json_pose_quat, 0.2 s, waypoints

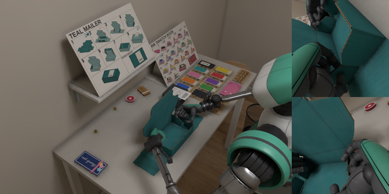R 481 -85 61, -1 94 -34, 100 -1 -4, 33, tips 16 12 112, 17 77 113, 6 44 74, -10 40 66, -21 39 60. L 518 108 29, 51 -9 -86, 4 100 -8, 0, tips 17 -37 106, 20 -52 107, 6 -46 62, -10 -42 56, -22 -42 51. Base. Camera -14 855 1112, 47 -60 -64, -80 -60 -1
{"right": {"position": [0.481, -0.085, 0.061], "rotation": [0.417, -0.588, -0.569, -0.396], "gripper": 0.033, "thumb": [0.016, 0.012, 0.112], "index": [0.017, 0.077, 0.113], "middle": [0.006, 0.044, 0.074], "ring": [-0.010, 0.040, 0.066], "little": [-0.021, 0.039, 0.060]}, "left": {"position": [0.518, 0.108, 0.029], "rotation": [0.263, 0.011, 0.964, -0.043], "gripper": 0.000, "thumb": [0.017, -0.037, 0.106], "index": [0.020, -0.052, 0.107], "middle": [0.006, -0.046, 0.062], "ring": [-0.010, -0.042, 0.056], "little": [-0.022, -0.042, 0.051]}, "base": [0.000, 0.000, 0.000]}

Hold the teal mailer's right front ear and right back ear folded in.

{"right": {"position": [0.483, -0.080, 0.048], "rotation": [0.422, -0.590, -0.567, -0.392], "gripper": 0.041, "thumb": [0.006, 0.013, 0.111], "index": [0.009, 0.094, 0.113], "ring": [-0.010, 0.040, 0.065]}, "left": {"position": [0.519, 0.108, 0.034], "rotation": [0.260, 0.013, 0.965, -0.042], "gripper": 0.006, "thumb": [0.017, -0.030, 0.106], "index": [0.019, -0.061, 0.107], "middle": [0.006, -0.046, 0.064], "ring": [-0.010, -0.041, 0.058], "little": [-0.022, -0.041, 0.052]}}
